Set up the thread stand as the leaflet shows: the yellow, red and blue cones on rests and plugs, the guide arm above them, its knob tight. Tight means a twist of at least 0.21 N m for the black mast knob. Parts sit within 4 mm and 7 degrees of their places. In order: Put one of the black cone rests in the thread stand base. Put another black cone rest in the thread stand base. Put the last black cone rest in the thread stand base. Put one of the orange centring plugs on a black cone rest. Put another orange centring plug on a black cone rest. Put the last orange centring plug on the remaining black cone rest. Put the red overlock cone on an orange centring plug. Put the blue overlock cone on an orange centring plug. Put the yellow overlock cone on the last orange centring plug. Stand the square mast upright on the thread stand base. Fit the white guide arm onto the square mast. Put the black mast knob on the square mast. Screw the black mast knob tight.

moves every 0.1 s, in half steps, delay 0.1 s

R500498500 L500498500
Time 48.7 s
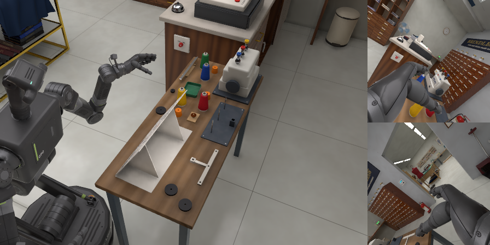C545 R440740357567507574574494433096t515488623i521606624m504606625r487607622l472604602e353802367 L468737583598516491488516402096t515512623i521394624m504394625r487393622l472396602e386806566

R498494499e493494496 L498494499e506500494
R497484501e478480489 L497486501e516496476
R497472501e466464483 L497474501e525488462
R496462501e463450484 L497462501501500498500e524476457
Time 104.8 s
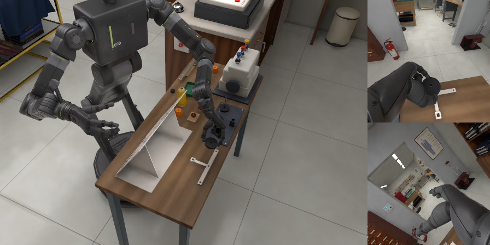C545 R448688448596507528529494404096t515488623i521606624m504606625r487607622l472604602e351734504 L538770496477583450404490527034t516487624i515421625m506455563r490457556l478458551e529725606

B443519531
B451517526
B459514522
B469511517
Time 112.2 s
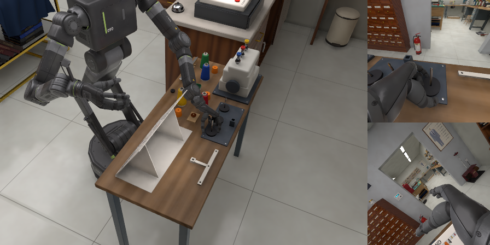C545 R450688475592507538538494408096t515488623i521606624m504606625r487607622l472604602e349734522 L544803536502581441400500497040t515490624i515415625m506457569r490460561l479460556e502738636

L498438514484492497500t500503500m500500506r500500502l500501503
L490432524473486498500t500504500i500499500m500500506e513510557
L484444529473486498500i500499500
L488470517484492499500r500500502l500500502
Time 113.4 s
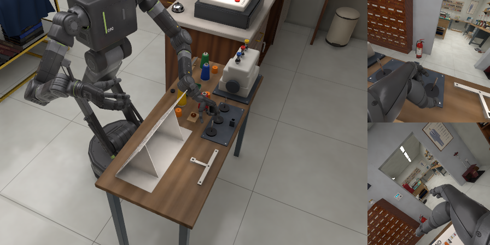C545 R450688475592507538538494408096t515488623i521606624m504606625r487607622l472604602e349734522 L540790541511569428401502486044t515494624i515413625m506457574r490460566l478461560e504742648

L415498555480474489500e447548540
L411482555483470493500e446542531
L411462553488466498500e446538518
L416450551496464505500e452530506
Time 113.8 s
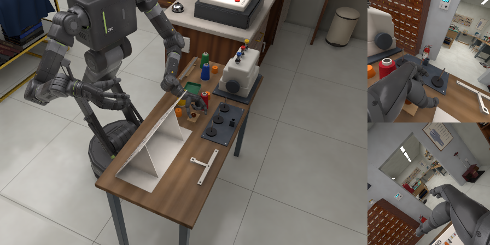C545 R450688476592507538538494408096t515488623i521606624m504606625r487607622l472604602e349733522 L525788551529559425405505468045t515494624i515413625m506457574r490460566l478461560e494751656

L423448549505466510500e454524492
L429460551512470514500e456520486
R501498503 L435482552518472516500e456520486
L444510551522476517500e458518486
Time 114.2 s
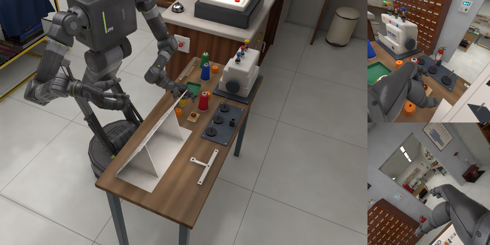C545 R450688476592507538538494408096t515488623i521606624m504606625r487607622l472604602e349734522 L508780563541566437416500446045t515494624i515413625m506457574r490460566l478461560e483757656

L453532542522480517500e460514487
L467542529518484514500e467510485
L482544515515488511500
L496530507510494507500
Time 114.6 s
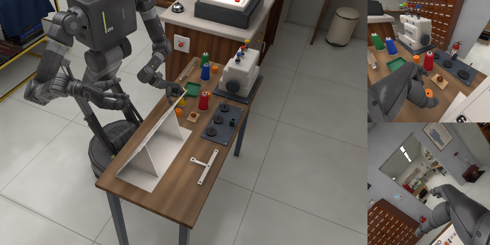C545 R450688476592507538538494408096t515488623i521606624m504606625r487607622l472604602e349733522 L501786570540577450422500437045t515494624i515413625m506457574r490460566l478461560e478759654

hold
hold
L499498502500500500500
hold
L500506500t500496500i500504500
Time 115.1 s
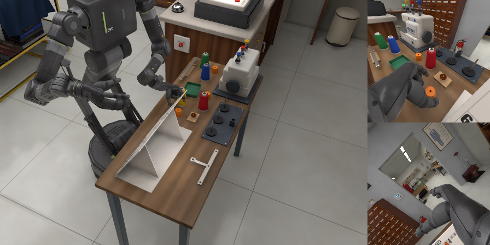C545 R450688476592507538538494408096t515488623i521606624m504606625r487607622l472604602e349734522 L501789570539579453424500436045t515494624i515413625m506457574r490460566l478461560e476759653

L500528500t500495500i500505500
L500546500t500495500i500505500
L502552501
L502544501t499500500i500501500
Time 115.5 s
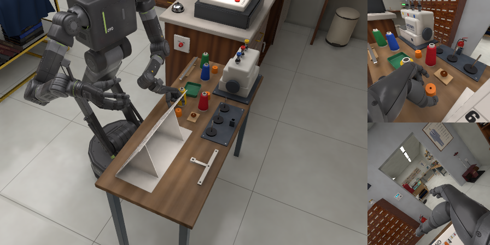C545 R450688476592507538538494408096t515488623i521606624m504606625r487607622l472604602e349734522 L501797570539579453424500436037t515489624i515418625m506457574r490460566l478461560e474760653

L501538503t500499500i500503500e497502497
L499528502t500493500i500508500m500500498r500500498l501499498e499500496
L502514501t500499500i500499500m500499500r499500500l501500500
Li500497500m500500501
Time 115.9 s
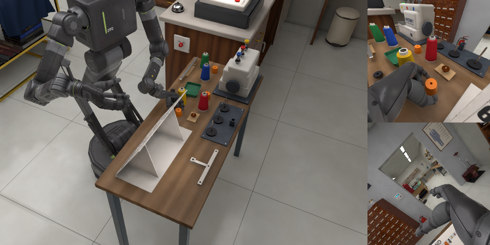C545 R450688476592507538538494408096t515488623i521606624m504606625r487607622l472604602e349733522 L501803570539579453424500436031t515485624i515423625m506456573r490460565l479461559e473760653

Lm500500501r500500501l500500501
L499498502
Lt500499500i500501500
Lt500494500i500505500
hold
Li500505500
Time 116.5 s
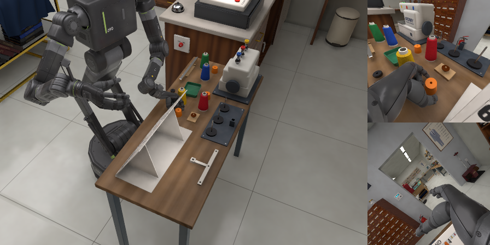C545 R450688476592507538538494408096t515488623i521606624m504606625r487607622l472604602e349734522 L501803570539579453424500436031t515485624i515421625m506456574r490460566l479461560e473760653

Lt500496500i500505500
Li500505500
Lt500496500i500505500
Lt500496500i500505500
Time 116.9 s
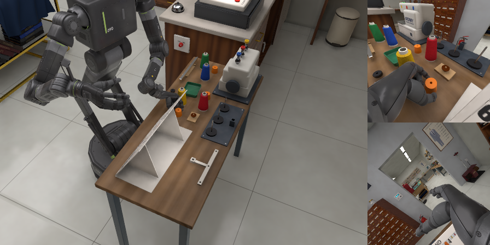C545 R450688476592507538538494408096t515488623i521606624m504606625r487607622l472604602e349734522 L501803570539579453424500436024t515480624i515427625m506457574r490460566l479461560e473760653

Lt500496500i500505500
Lt500499500i500502500
Lt501493498i501508498m500500498r500500498l500500499
Lt501487497i502514496m500500497r500500497l500500497
Lt501484496i502515496m500500497l501500497
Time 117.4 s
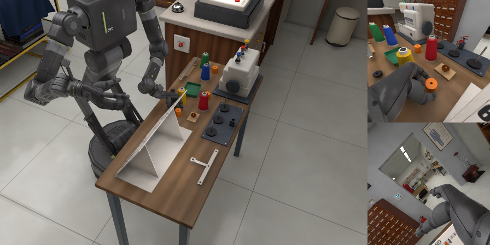C545 R450688476592507538538494408096t515488623i521606624m504606625r487607622l472604602e349734522 L501803570539579453424500436020t515478624i515430625m506457573r490460565l479461559e473760653

Lt501483496i502515496m500500497r500500497
Lm500500497r500500497l501499498
Lm500500497l500500498
Lm500500497r500500497l500500498
Lm500500497l500500498
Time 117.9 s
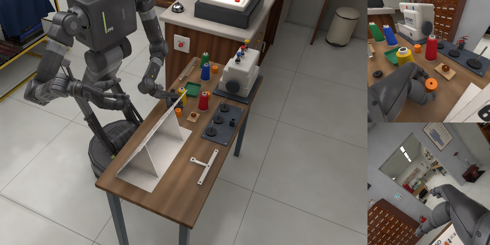C545 R450688476592507538538494408096t515488623i521606624m504606625r487607622l472604602e349734522 L501803570539579453424500436019t515478624i516431625m506456568r490460561l479460555e473760653

L502490501m500500497r500499497l500499498
L504462499498502499500
L511434493496506499500m500499497r500499498l500499498
L526424473495514496500
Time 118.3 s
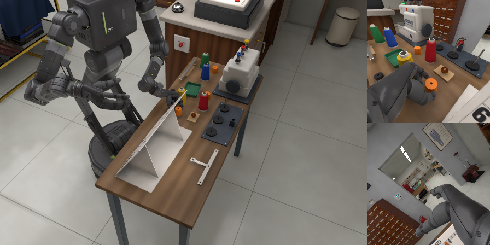C545 R450688476592507538538494408096t515488623i521606624m504606625r487607622l472604602e349734522 L501797569539579452422499437019t515478624i516431625m506456564r490459558l479459553e475760653

L547430452493524496500e550478487
L569444436493532496500r499499499l500499499e564470485
L587460433493536496500e570466491
L601472442495538496500e573462502
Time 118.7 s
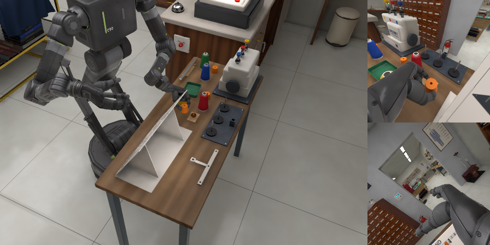C545 R450688476592507538538494408096t515488623i521606624m504606625r487607622l472604602e349734522 L513785557530575441411500454020t515478624i516431625m506455563r490459557l478458551e486754651

L608474453499540497500r500498499e575458507
L608466453503540499500e575450501
L596458449506540500500e569446487
L586452442508536501500e560442471
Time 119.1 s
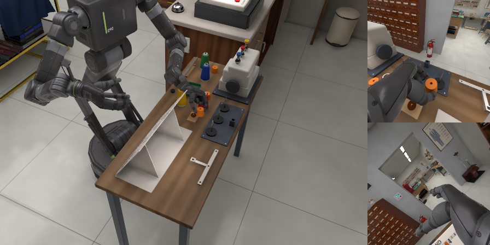C545 R450688476592507538538494408096t515488623i521606624m504606625r487607622l472604602e349734522 L534779546514576436402501479020t515478624i516431625m506455563r490457556l478458551e501745651

L573460444508530502500e546446462
L550482455505522504500
L532502472505514504500
L514508490
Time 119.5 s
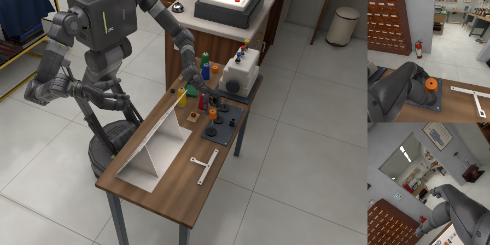C545 R450688475592507538538494408096t515488623i521606624m504606625r487607622l472604602e349734522 L544775537503579438400500495020t515478624i516431625m506455563r490457556l478458551e507737645

hold
hold
hold
hold
L499502502
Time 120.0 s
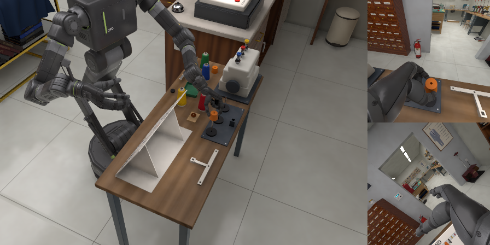C545 R450688476592507538538494408096t515488623i521606624m504606625r487607622l472604602e349734522 L545775536502579439400500497020t515478624i516431625m506455563r490457556l478458551e507736643

L497506501
L497508503
L497508503
L499508504
